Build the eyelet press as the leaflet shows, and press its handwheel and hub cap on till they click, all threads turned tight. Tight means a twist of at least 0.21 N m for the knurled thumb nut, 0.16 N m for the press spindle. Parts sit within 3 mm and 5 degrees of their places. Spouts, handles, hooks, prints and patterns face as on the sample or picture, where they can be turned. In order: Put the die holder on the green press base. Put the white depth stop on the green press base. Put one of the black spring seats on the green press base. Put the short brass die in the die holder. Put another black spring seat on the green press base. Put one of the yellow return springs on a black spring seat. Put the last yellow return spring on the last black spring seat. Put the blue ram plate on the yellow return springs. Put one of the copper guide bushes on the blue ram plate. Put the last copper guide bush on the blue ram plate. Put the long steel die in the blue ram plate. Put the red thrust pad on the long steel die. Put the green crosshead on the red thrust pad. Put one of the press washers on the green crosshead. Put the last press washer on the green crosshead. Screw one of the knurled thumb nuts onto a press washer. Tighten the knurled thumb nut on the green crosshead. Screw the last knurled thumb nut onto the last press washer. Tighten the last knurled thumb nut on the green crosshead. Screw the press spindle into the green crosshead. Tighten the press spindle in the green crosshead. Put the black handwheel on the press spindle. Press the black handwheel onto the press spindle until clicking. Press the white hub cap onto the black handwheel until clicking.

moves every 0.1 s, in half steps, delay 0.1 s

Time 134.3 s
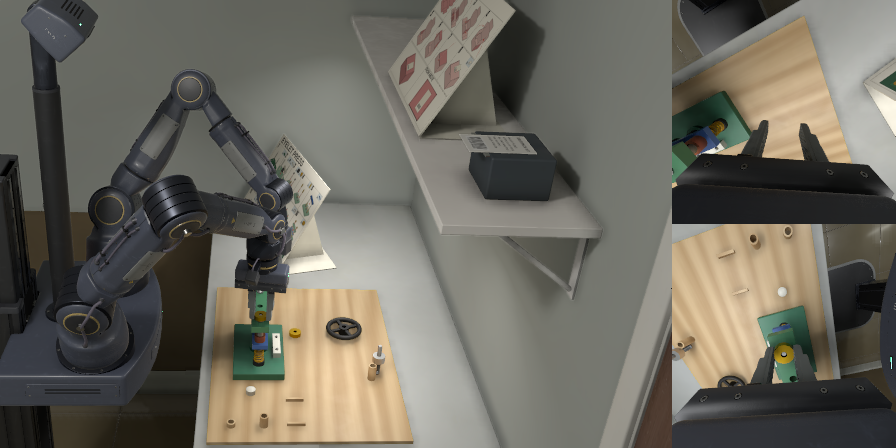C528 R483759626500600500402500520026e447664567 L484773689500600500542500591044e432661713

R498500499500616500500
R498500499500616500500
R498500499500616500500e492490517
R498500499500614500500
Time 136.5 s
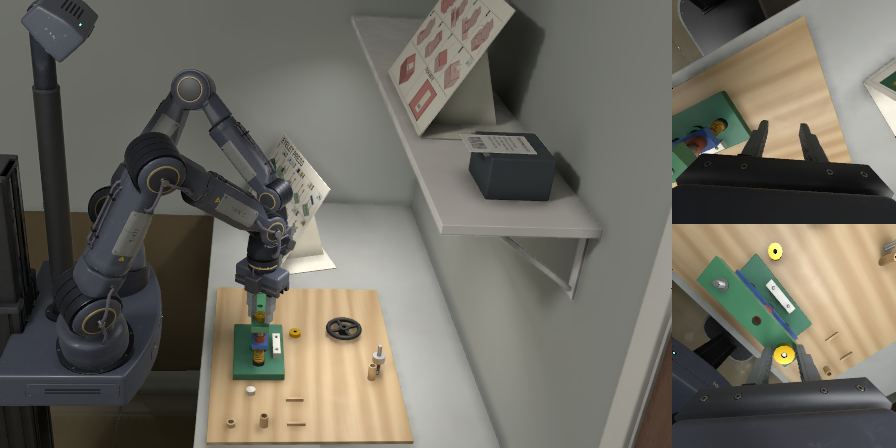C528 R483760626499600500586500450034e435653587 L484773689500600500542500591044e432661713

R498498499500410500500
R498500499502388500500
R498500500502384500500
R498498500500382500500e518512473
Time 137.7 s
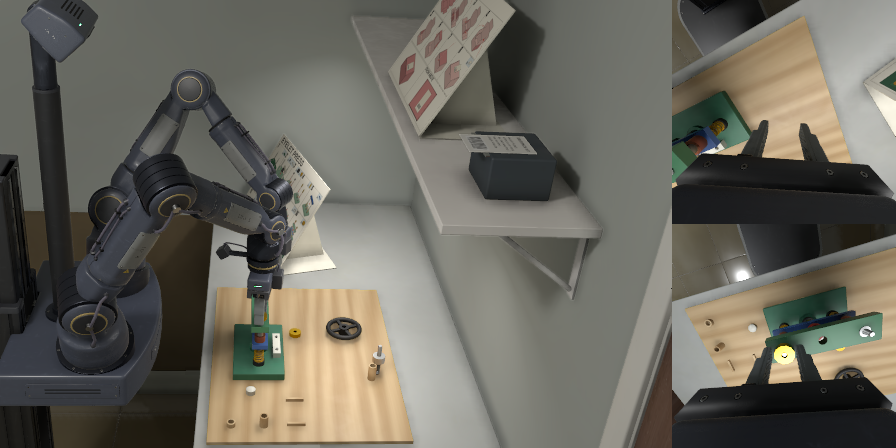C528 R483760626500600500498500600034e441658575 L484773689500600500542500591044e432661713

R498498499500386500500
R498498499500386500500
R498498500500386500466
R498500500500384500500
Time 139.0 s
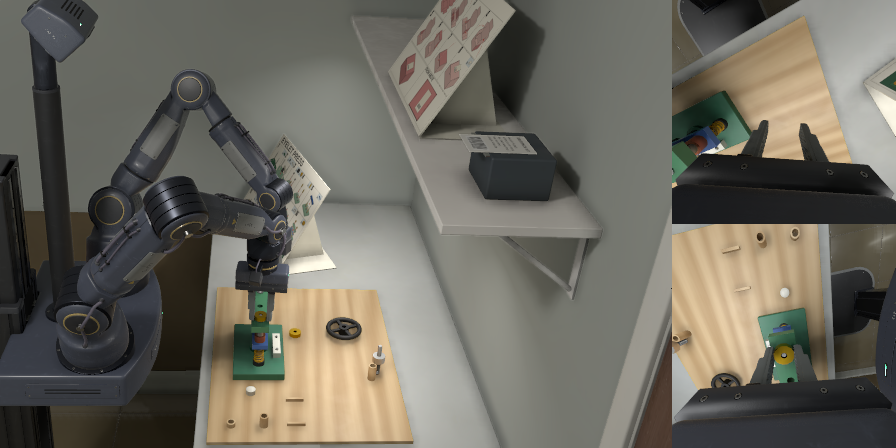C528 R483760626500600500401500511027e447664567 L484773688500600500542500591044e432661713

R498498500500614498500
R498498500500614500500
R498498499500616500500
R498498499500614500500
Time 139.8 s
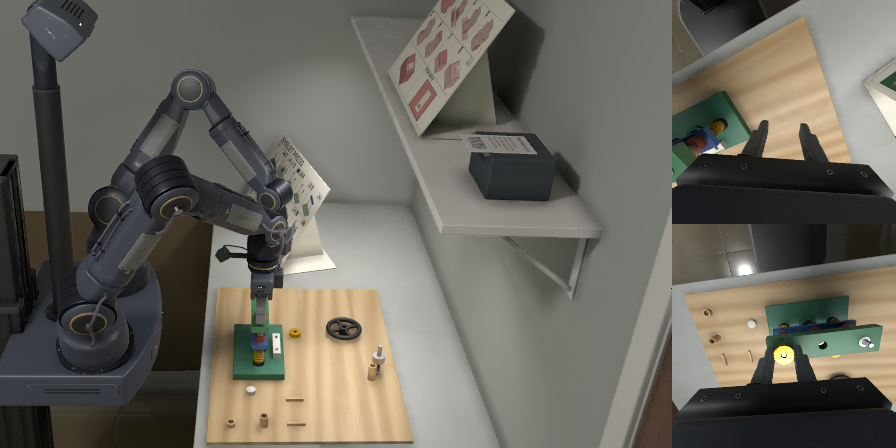C528 R483760626500600500505500600026e442658574 L484773689500600500542500591044e432661713

R498498499500616500500
R498498499500616500500e490492517
R498498499500614500500
R498498499500614500510
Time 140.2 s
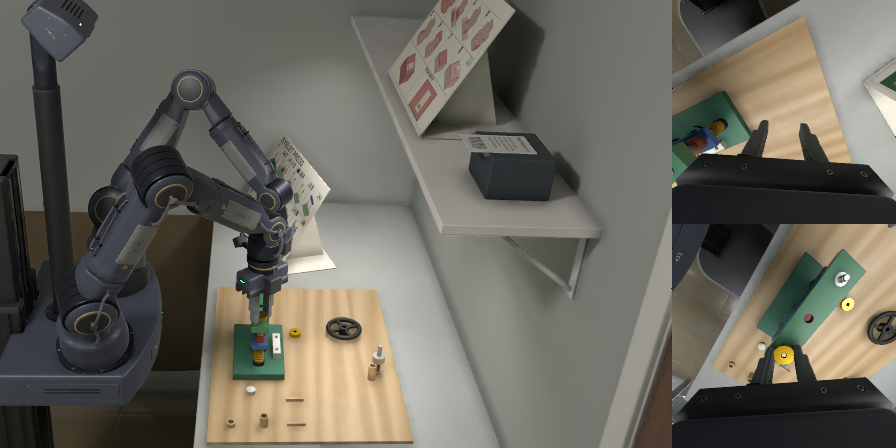C528 R483760626500600500577500564026e439656579 L484773689500600500542500591044e432661713

R498498499500612500508
R498498499500606500500
R498498499500570500500
hold
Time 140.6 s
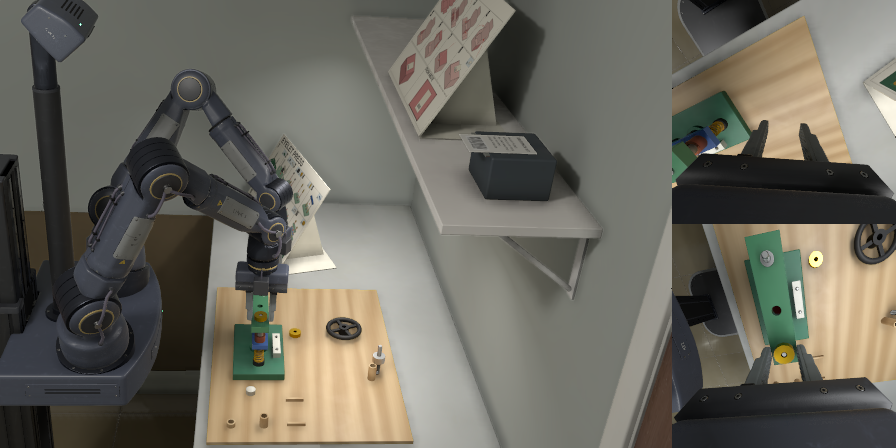C528 R483760626500600500600500493036e436654583 L484773689500600500542500591044e432661713

R498500500
hold
hold
hold
R498498499500458500500
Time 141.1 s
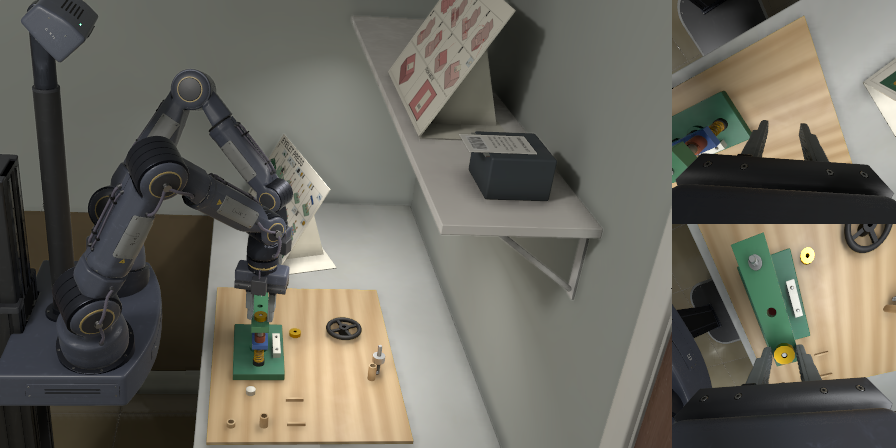C528 R483760626500600500599500489034e436654584 L484773689500600500542500591044e432661713

R498498499500418500500
R500498498500398498500
R500500498500394500500e516512475
R498500499500392500500
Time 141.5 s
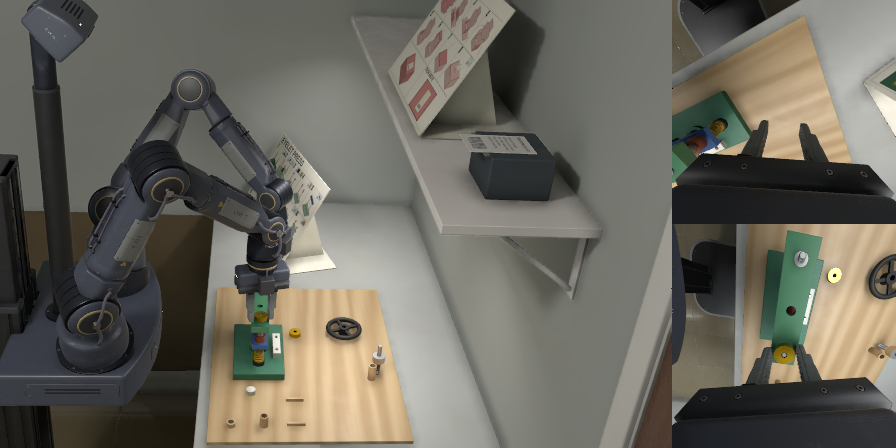C528 R483760626500600500591500542034e437655582 L484773689500600500542500591044e432661713

R498500499500394500500
R498498500500394500500
R498498500500394500500
R498498500500394500500
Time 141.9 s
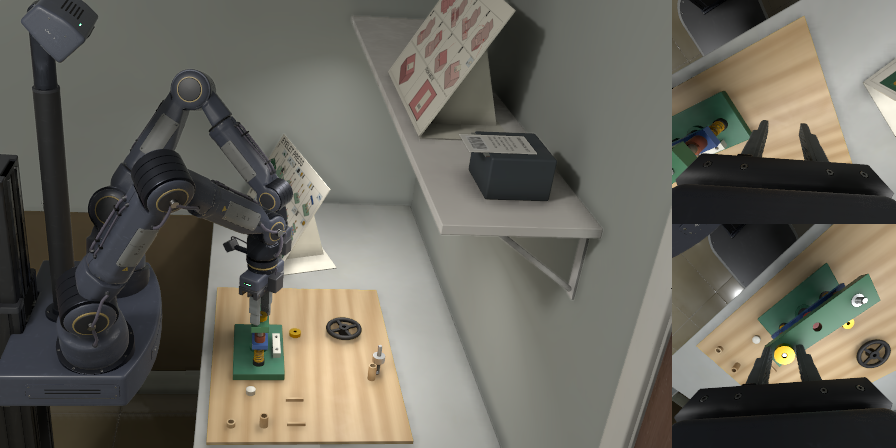C528 R483760626500600500537500593034e440657577 L484773689500600500542500591044e432661713

R498500499500396500500
R498500500500394500500e519514477
R500500500500394500500
R500498498500394500500
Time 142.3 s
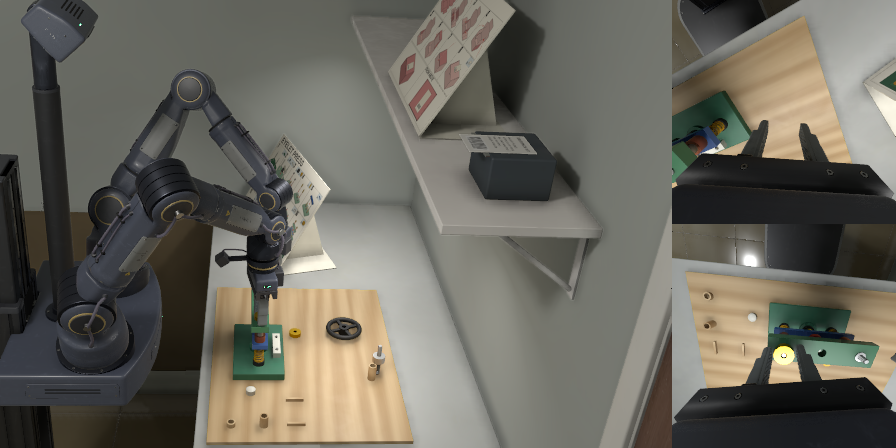C528 R483760626500600500464500593034e442659573 L484773689500600500542500591044e432661713

R498498499500394500500
R498498500500394500500
R498500500500396500500
R498500500500396500500
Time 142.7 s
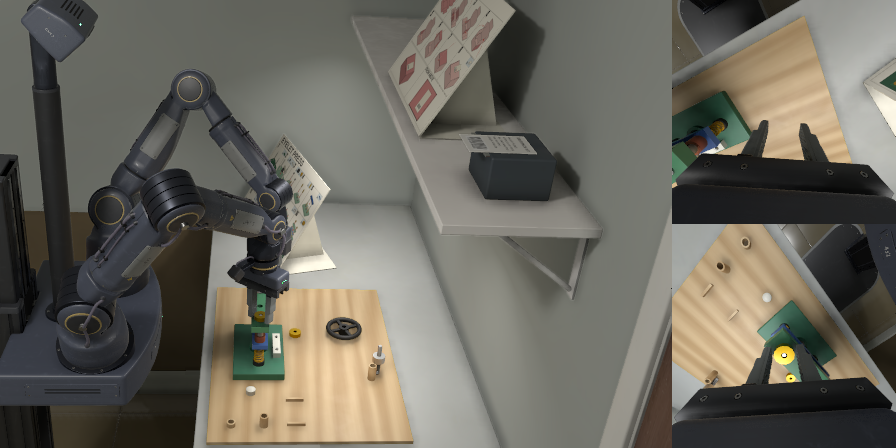C528 R483760626500600500410500544034e445662569 L484773689500600500542500591044e432661713

R498500499500394498466
R498498499500394498500e517522477
R498498500500402500500
R498500500500438500500
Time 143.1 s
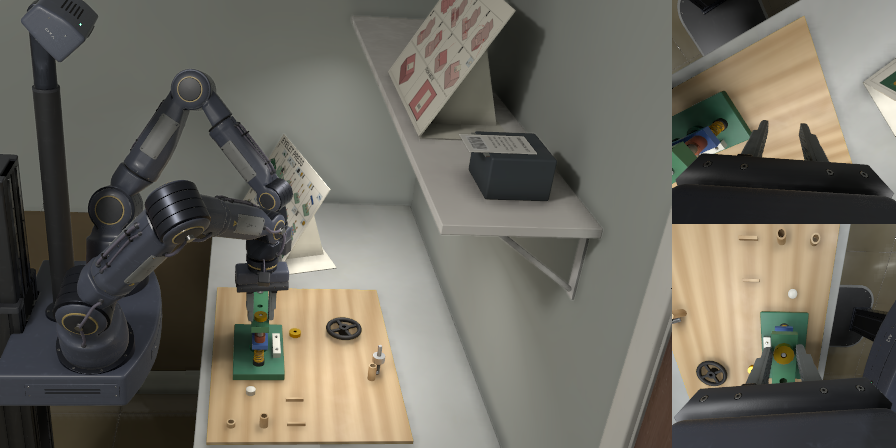C528 R483760626500600500404500471034e448665565 L484773689500600500542500591044e432661713

R498500500500474500500
hold
hold
hold
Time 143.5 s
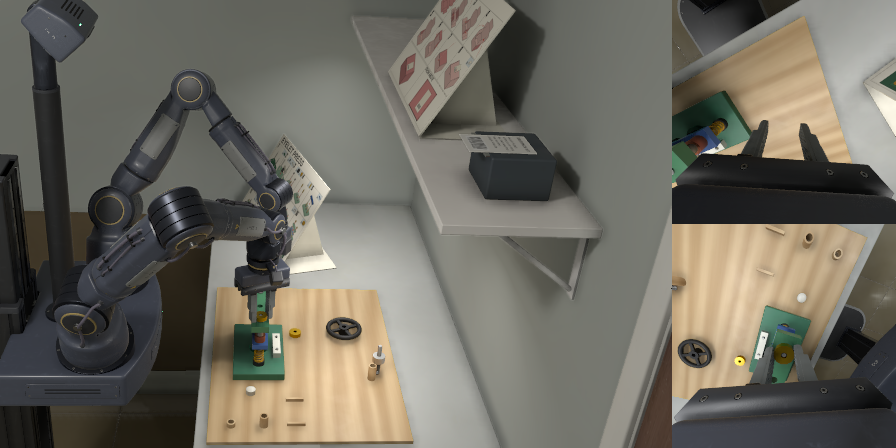C528 R483760626500600500412500453028e450667563 L484773688500600500542500591044e432661713

hold
R498500500500546500500
R498500500500592500500
R498500500500614500500
R498500500500616500500
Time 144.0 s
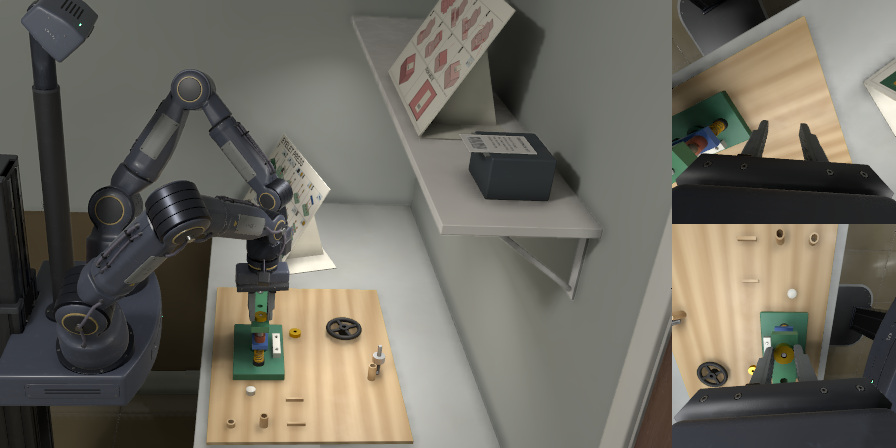C528 R483760626500600500400500502028e447664566 L484773688500600500542500591044e432661713

R498500500500616500500
R498500500500614500500
R498500500500616500500e488488518
R498500499500616500500
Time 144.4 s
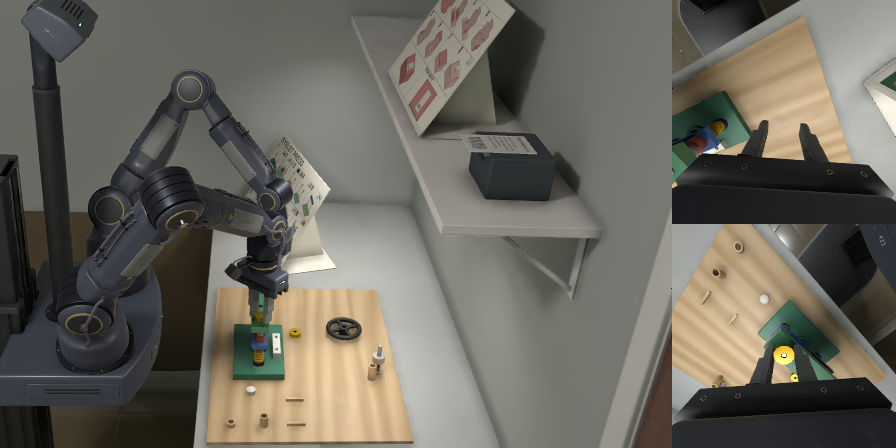C528 R483760626500600500426500567028e445661570 L484773689500600500542500591044e432661713

R498500499500616500500
R498500499500616500500
R498500499500618500500
R498500499500614500500
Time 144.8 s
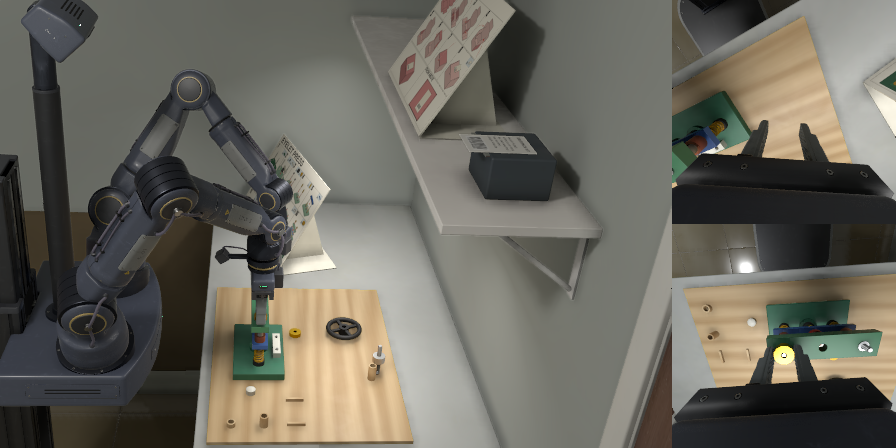C528 R483760626500600500498500600028e442659574 L484773689500600500542500591044e432661713

R498500499500616500500
R498500499500616500500e492492518
R498500499500618500500
R498500499500610500500
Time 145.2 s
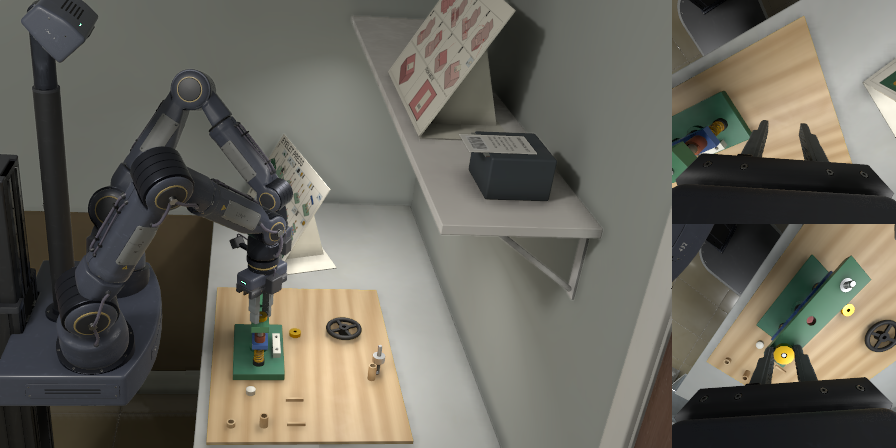C528 R483760626500600500571500570028e439656578 L484773689500600500542500591044e432661713

R498500499500572500500
hold
hold
hold
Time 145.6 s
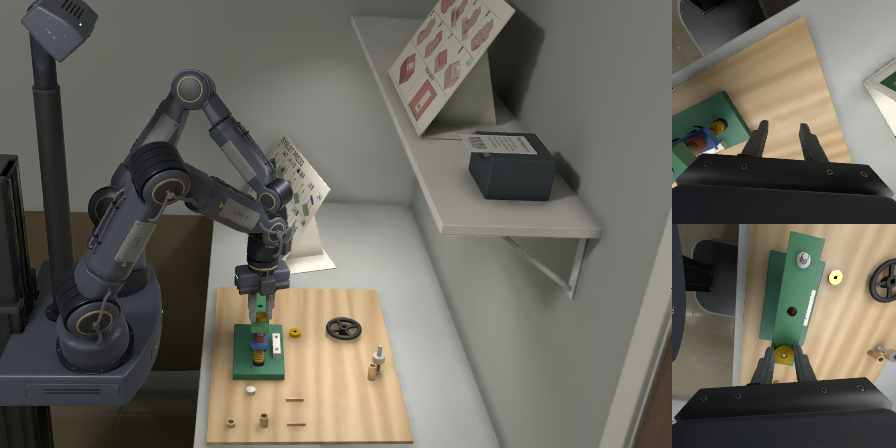C528 R483760626500600500593500536026e438655581 L484773689500600500542500591044e432661713

R498500499498502500510
hold
hold
R498500499500502500500
hold
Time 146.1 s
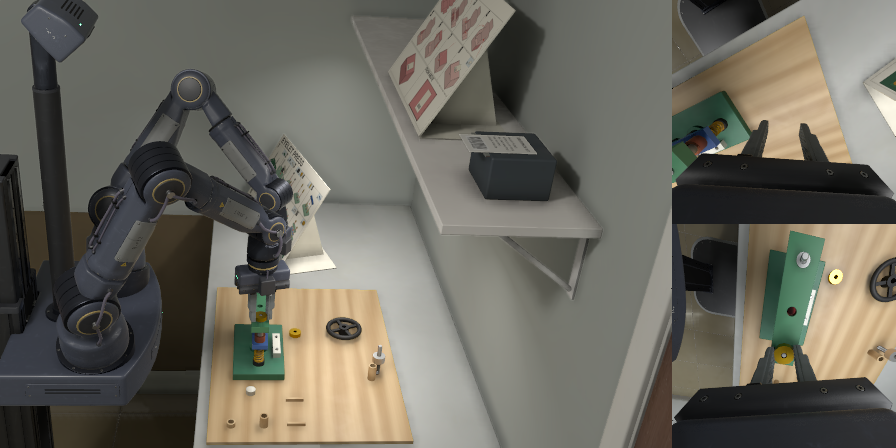C528 R482760626500600500594500535036e438655581 L484773689500600500542500591044e432661713

hold
R498490500 L500490498
R498478500 L501472496
R503470495500492498500 L508458483
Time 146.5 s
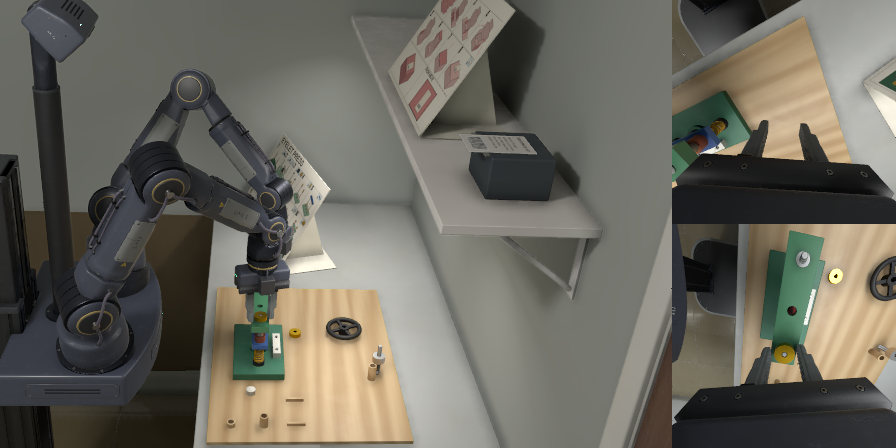C528 R482759626499600500594501535036e437655581 L485772688500600500542500591044e432661713

R509472487500478500500 L517456469
R522482474500468500509 L530468449
R535496460500464500500 L543488433
R546508447500462500500 L549510424
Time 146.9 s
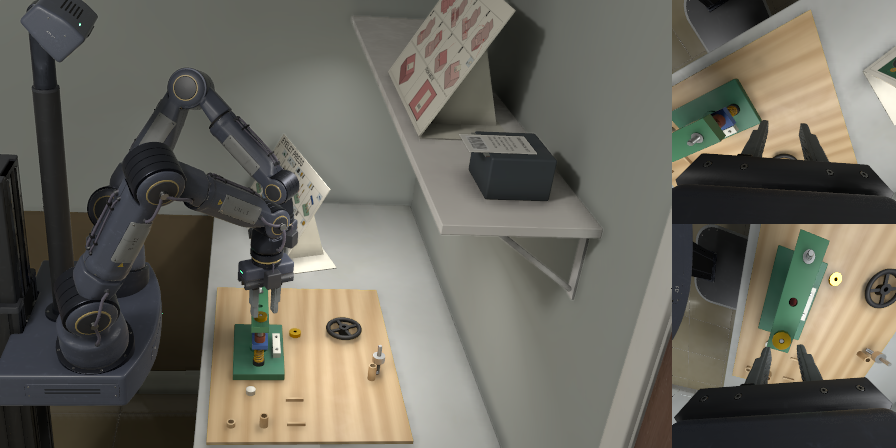C528 R486755622500600500587500549036e436654578 L489765681500600500542500591044e431660710

R553518439500462500500 L549532424
R556526436500462500500 L542552431
R554530437500464500500 L533568444
R553534439500464498500 L525576459
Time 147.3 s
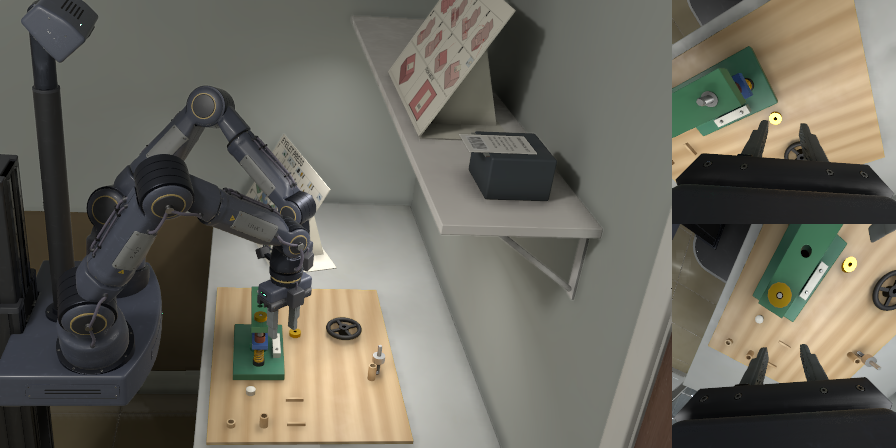C528 R498760608499600500568500573045e442659573 L500774665499600500542500591044e447669699

R551538442500462498500 L514574474
R546540447500462498500 L507562488500500498500
R537540458500464500500 L503544497
R525538469500464500500e532532479 L500528500
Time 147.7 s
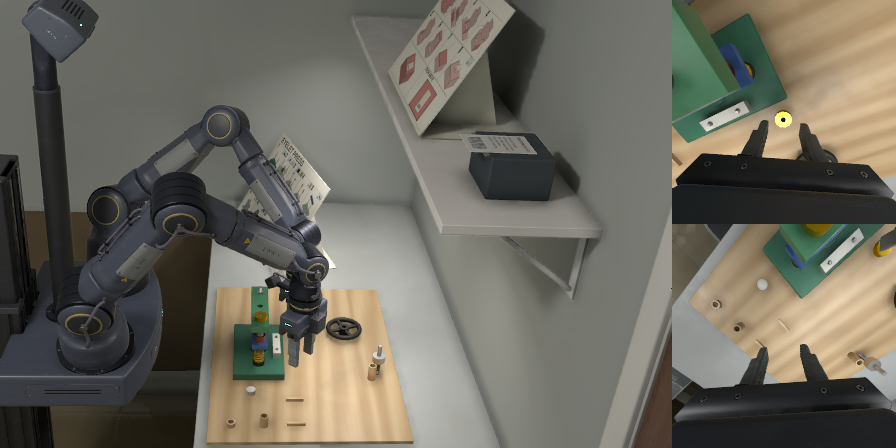C528 R507767598500600500550500587045e448663570 L502787661500600500542500591044e453675694

R514532482500470500500e525526483 L498512500
R504520493500480498500e516516492
R500508500500490498500
hold
